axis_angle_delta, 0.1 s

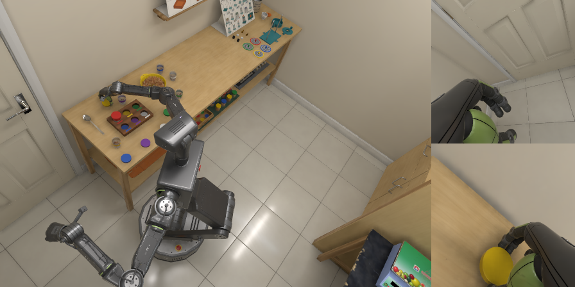R 609 -478 22, 0 0 -100, 91 -42 0, 56, tips 15 10 124, 24 82 125, 6 80 125, -10 40 66, -22 39 60. L 447 390 164, -1 0 -100, -100 9 1, 26, tips 15 -26 125, 24 -67 126, 6 -67 126, -10 -40 66, -21 -39 60. Base. Camera -46 639 1551, -5 -55 -83, -97 -18 18

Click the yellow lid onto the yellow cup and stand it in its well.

right position: -0.6 0.9 4.1; rotation: -0.48 -0.87 0.00 0.6; gripper: 4.3; thumb: 0.0 1.3 -0.1; index: -0.1 -0.6 -0.1; middle: 0.0 -0.4 -0.1; ring: 0.0 0.0 0.0; little: 0.1 0.0 -0.1
left position: 0.0 0.0 0.0; rotation: -0.93 -0.37 0.10 0.1; gripper: 2.6; thumb: 0.0 0.0 0.0; index: 0.0 -0.1 0.0; middle: 0.0 -0.1 0.0; ring: 0.0 0.0 0.0; little: 0.0 0.0 0.0
base: 0.0 0.0 0.0
